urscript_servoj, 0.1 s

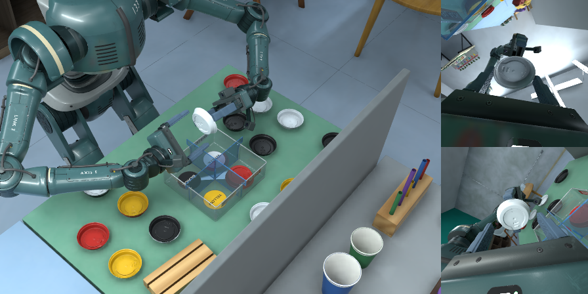R joints 54 54 -68 106 -21 41 -46, 430 -48 985, 1 100 -2, 70 -2 -71, 92. L joints 56 45 -72 99 -15 45 -144, 428 6 986, -10 -99 8, 71 -1 70, 82. Torso joints 343. Base. Camera 1116 -802 2072, -41 52 -75, 76 65 3
servoj([0.9435, 0.9369, -1.1878, 1.8493, -0.3724, 0.7107, -0.8108]) # right
rq_move(43) # right
servoj([0.9723, 0.7819, -1.2487, 1.7309, -0.2566, 0.7894, -2.5103]) # left
rq_move(64) # left
set_torso([0.343])
set_base([0.000, 0.000, 0.0000])

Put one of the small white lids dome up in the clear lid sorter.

servoj([0.9249, 0.9311, -1.1733, 1.8384, -0.3531, 0.7300, -0.8333]) # right
servoj([0.9642, 0.7760, -1.2405, 1.7273, -0.2521, 0.7909, -2.5218]) # left
rq_move(68) # left
set_base([0.000, 0.000, 0.0001])
